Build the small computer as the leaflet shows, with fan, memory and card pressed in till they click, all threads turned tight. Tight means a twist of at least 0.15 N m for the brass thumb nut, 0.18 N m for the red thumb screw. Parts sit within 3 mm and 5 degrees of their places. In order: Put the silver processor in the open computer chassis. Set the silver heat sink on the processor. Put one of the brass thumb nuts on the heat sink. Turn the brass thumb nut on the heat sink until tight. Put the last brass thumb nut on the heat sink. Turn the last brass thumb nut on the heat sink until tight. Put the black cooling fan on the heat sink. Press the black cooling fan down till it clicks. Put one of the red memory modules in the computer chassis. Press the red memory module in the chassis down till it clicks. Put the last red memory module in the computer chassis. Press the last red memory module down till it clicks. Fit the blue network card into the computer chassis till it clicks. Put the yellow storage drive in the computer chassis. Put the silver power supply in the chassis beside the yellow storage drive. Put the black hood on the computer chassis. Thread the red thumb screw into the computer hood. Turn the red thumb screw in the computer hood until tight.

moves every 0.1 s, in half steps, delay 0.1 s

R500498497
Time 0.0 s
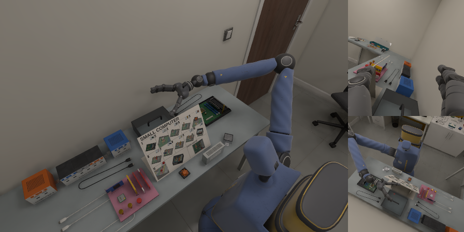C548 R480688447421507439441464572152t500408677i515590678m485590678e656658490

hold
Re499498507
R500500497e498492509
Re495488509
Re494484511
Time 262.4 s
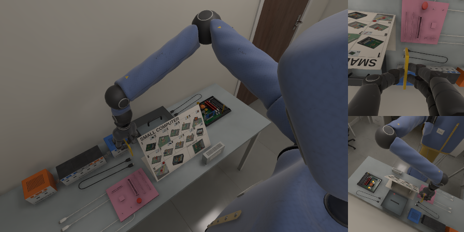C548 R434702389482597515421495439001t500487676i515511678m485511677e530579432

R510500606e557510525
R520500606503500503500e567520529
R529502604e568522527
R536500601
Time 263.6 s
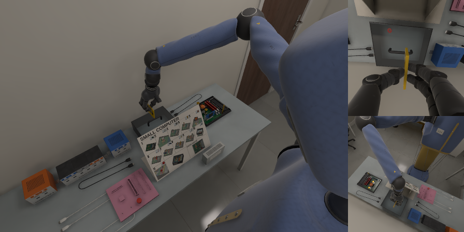C548 R459704456480597517421495439001t500487676i515511678m485511677e576582446

R572500582504500501500e572506504
R575500579e570510503
R578500576e570508500
R580500573e568510499
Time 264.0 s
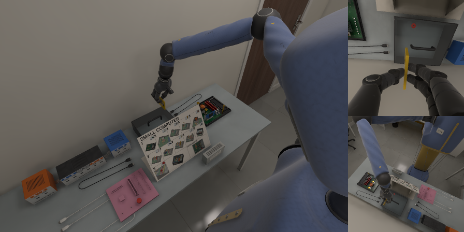C548 R475705475480596519421495439001t500487676i515511678m485511677e592583448

R583500570502500501500e568508496
R585498567e569508494
R589500562e568512493
R593500557e566512492
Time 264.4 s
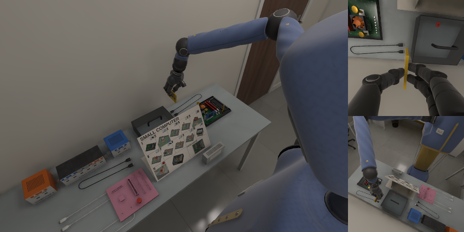C548 R493705492479596519421495439001t500487676i515511678m485511677e608584447

R595502551503500500500e568512489
R600500545e571508486
R603498538e574508482
R605498529502500501500e576510479
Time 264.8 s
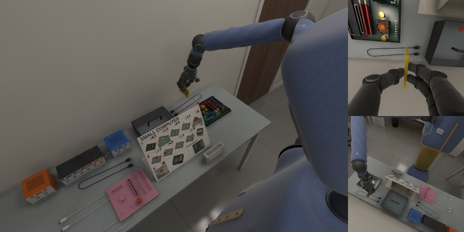C548 R512706502479596520421495439001t500487676i515511678m485511677e624585444

R606500522e583512474
R610500514e582514472
R610502507e579512469
R608508503
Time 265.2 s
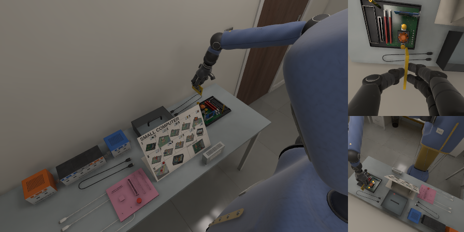C548 R539707509478595520421495438001t500487676i515511678m485511677e643587438

R606516503
R603530504
R594546504502500501500
R570568503e524524486
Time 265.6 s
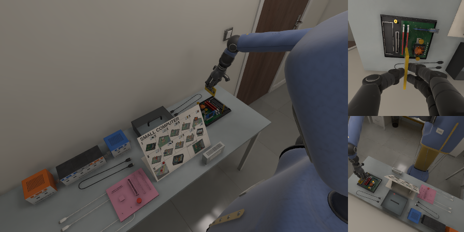C548 R562713511478595520421495438001t500487676i515511678m485511677e660591431

R547586499
R521588499
R505580497
R498560496
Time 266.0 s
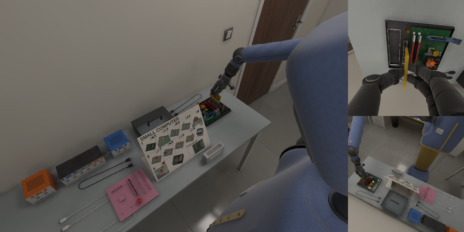C548 R570732512477595520422494438001t500487676i515511678m485511677e663597429

R500540497e485526506
R501518496e491520505
Re495512503
hold
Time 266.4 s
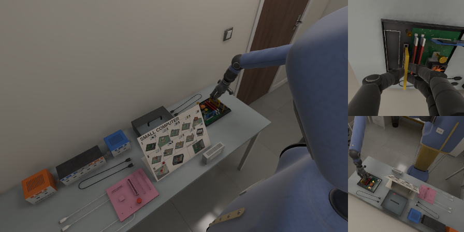C548 R570740511477595520421494438001t500487676i515511678m485511677e661601431

hold
hold
hold
hold
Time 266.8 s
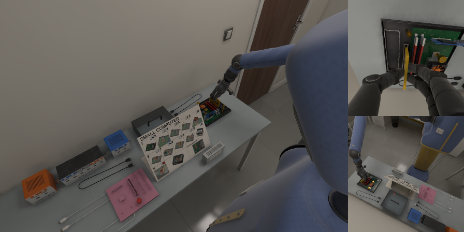C548 R570740511477595521421495438001t500487676i515511678m485511677e661601431

hold
hold
R498494496
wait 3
R502496494501502498500
R505498494
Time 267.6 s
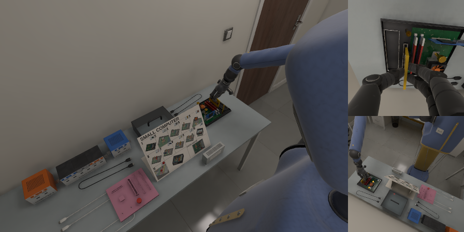C548 R570740511477595521421495438001t500487676i515511678m485511677e661601431

R503498493
R501496496
hold
hold
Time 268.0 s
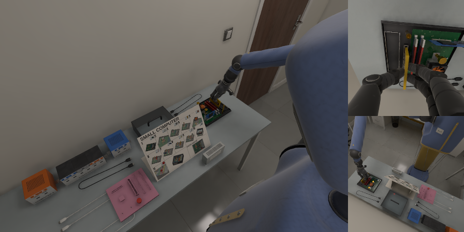C548 R571740511478595521421495439001t500487676i515511678m485511677e662601430

R498496496501500498500
hold
hold
hold
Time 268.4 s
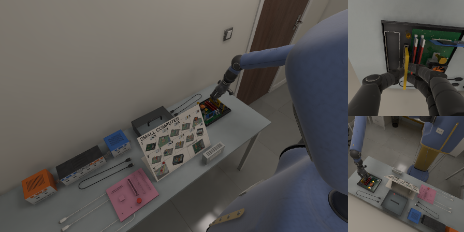C548 R571740511479595522421496439001t500487676i515511678m485511677e661601430

hold
R503498497
R503502497
R500504497
R500502497
R500502497
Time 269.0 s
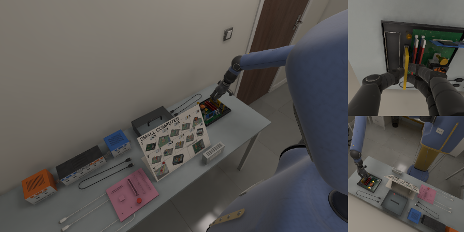C548 R571742511479595522421496439001t500487676i515511678m485511677e661602431

R501500496
R502498494
R502498494
hold
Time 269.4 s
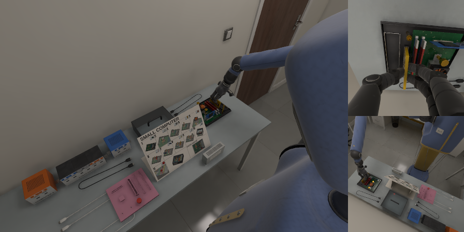C548 R571742510479595522421496439001t500487676i515511678m485511677e661602431

R500496497498500499500
R497498500495500496500
R496498502492500494500
R495498503491500492500
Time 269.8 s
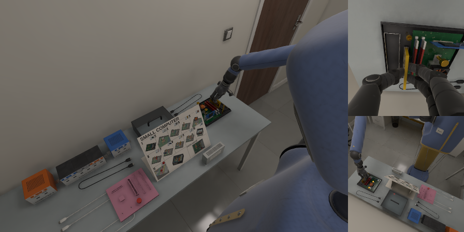C548 R571743511480596520421496439001t500487676i515511678m485511677e660602431

R495500503492500494500
R497502500
R500504497
R500504497
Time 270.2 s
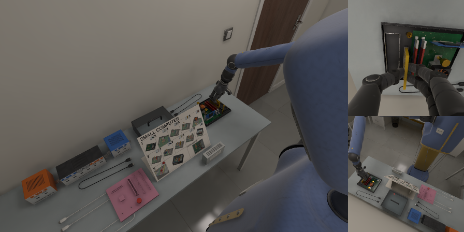C548 R570744511483597515421496439001t500487676i515511678m485511677e654602434

R500504497
R500504497
R501506498
R501506498
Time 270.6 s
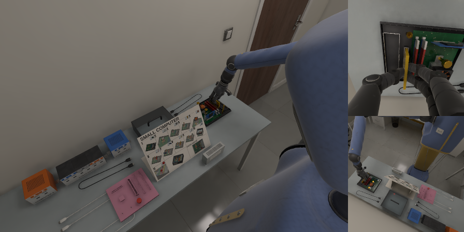C548 R570746511484597515421496439001t500487676i515511678m485511677e653603435

R500504497
R500504497
R500502497
hold
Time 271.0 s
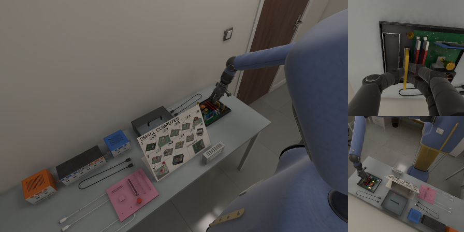C548 R570748512484597515421496439001t500487676i515511678m485511677e652604435

hold
Rt500509496i500492497m500493497
Rt500499500i500499500m500499500
Rt500498500i500501500m500501500
Rt500498500i500503500m500503500
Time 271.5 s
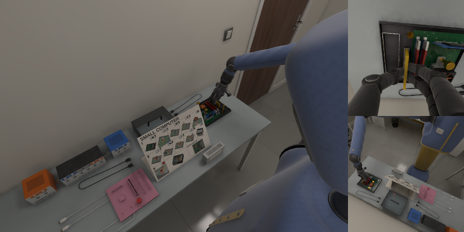C548 R570748512484597515421496439003t500485676i515511678m485511678e652604435

Rt500497500i500504500m500504500
Ri500504500m500504500
Ri500504500m500504500
Rt500499500
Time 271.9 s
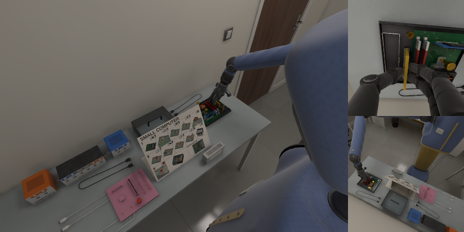C548 R570748512484597515421496439010t500482676i515515678m485515678e652604435

Rt500499500i500502500
hold
Rm500501500
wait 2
R500472497t500491500i500509500m500509500
R499448492t500482500i500517500m500517500
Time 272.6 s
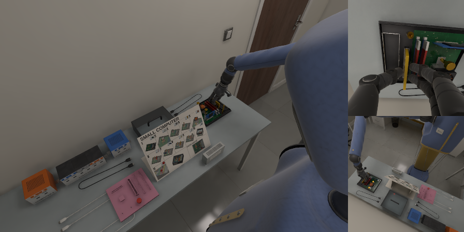C548 R570748511484597515421496439014t500481676i515518678m485518678e652604435

R504430467504502498500t500476500i500524500m500524500
R508430439510502498500t500473500i500527500m500527500e558478470
R512444415515502497500t500473500i500528500m500528500e568484460
R512464396517502495500t500473500i500528500m500528500
